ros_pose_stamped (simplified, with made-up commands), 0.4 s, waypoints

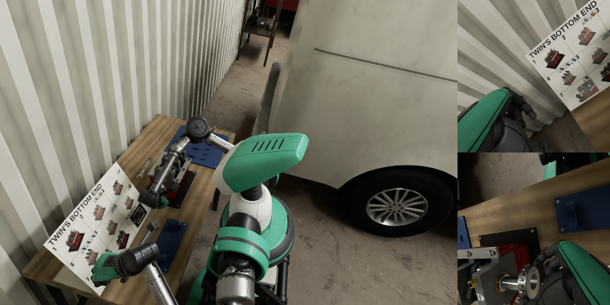R 440 -122 147, 46 -85 -26, -46 2 -89, 32, tips 13 15 124, 15 79 126, 6 45 63, -10 43 56, -22 41 51. L 381 341 281, 0 1 -100, -100 1 0, 22, tips 15 -21 124, 15 -72 125, 6 -43 74, -10 -40 66, -21 -39 60. Base. Camera 88 675 1112, 8 -77 -63, -97 -21 14
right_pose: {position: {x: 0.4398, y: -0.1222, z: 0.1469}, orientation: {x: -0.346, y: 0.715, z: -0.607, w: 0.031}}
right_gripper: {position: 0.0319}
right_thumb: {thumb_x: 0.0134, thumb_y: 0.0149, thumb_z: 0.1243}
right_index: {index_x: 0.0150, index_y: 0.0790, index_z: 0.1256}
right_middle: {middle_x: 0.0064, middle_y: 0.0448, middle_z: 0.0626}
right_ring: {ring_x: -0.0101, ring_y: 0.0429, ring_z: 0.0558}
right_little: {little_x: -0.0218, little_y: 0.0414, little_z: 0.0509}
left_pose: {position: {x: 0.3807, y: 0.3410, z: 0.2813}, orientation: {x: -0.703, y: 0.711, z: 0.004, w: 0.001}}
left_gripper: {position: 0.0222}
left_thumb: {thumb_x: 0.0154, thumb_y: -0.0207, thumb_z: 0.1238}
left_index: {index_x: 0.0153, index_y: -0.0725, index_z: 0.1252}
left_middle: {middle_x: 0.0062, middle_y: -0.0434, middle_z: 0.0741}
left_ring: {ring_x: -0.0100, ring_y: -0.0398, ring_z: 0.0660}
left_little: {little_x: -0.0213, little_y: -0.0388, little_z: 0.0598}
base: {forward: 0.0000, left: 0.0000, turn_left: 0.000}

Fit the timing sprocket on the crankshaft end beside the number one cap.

right_pose: {position: {x: 0.4596, y: -0.1355, z: 0.1311}, orientation: {x: -0.353, y: 0.708, z: -0.611, w: 0.031}}
right_gripper: {position: 0.0168}
right_thumb: {thumb_x: 0.0165, thumb_y: 0.0369, thumb_z: 0.1203}
right_index: {index_x: 0.0172, index_y: 0.0561, index_z: 0.1213}
right_middle: {middle_x: 0.0064, middle_y: 0.0448, middle_z: 0.0625}
right_ring: {ring_x: -0.0102, ring_y: 0.0432, ring_z: 0.0555}
right_little: {little_x: -0.0214, little_y: 0.0414, little_z: 0.0509}
left_pose: {position: {x: 0.3805, y: 0.3398, z: 0.2816}, orientation: {x: -0.703, y: 0.711, z: 0.004, w: 0.001}}
left_thumb: {thumb_x: 0.0155, thumb_y: -0.0207, thumb_z: 0.1238}
left_index: {index_x: 0.0152, index_y: -0.0729, index_z: 0.1251}
left_middle: {middle_x: 0.0060, middle_y: -0.0436, middle_z: 0.0734}
left_ring: {ring_x: -0.0100, ring_y: -0.0397, ring_z: 0.0660}
left_little: {little_x: -0.0210, little_y: -0.0388, little_z: 0.0599}
